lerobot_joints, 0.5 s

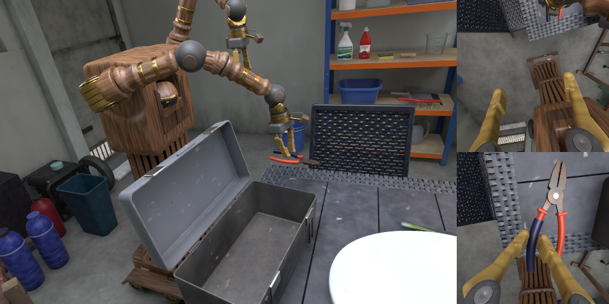R joints 111 -18 17 59 -23 -43 59, 594 -17 129, 19 -4 -98, -35 -94 -3, 16. L joints 160 5 32 102 -17 -63 37, 408 91 392, 0 0 -100, 0 -100 0, 100. Torso joints 371. Camera 818 -948 658, -39 79 -47, 92 38 -13
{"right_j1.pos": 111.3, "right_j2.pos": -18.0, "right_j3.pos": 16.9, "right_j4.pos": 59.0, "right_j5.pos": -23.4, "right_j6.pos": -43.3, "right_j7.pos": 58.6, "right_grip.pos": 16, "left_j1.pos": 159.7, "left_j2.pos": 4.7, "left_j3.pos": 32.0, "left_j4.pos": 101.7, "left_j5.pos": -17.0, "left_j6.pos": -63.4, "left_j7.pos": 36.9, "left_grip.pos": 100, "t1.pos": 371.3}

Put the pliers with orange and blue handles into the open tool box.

{"right_j1.pos": 118.7, "right_j2.pos": -9.1, "right_j3.pos": 14.0, "right_j4.pos": 65.8, "right_j5.pos": -20.1, "right_j6.pos": -45.5, "right_j7.pos": 71.3, "right_grip.pos": 0, "left_j1.pos": 159.8, "left_j2.pos": 4.7, "left_j3.pos": 32.0, "left_j4.pos": 101.7, "left_j5.pos": -16.9, "left_j6.pos": -63.5, "left_j7.pos": 36.9, "left_grip.pos": 100, "t1.pos": 370.7}
